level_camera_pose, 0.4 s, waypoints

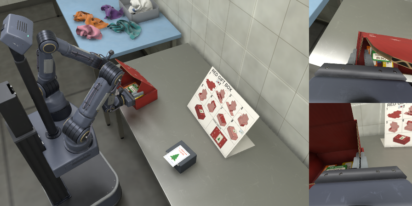R -123 1237 1267, 83 13 55, 55 3 -83, 2. L -254 1218 1441, 56 72 41, 61 -3 -79, 22. Base. Camera 2127, -2 72 69, 100 3 0
R469809567583513555555503417002 L436804610556572541561497421022 B500500500

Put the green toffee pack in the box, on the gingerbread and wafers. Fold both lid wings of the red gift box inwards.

R469810567582514555555504417000 L431797606556572541562497421022 B499500500
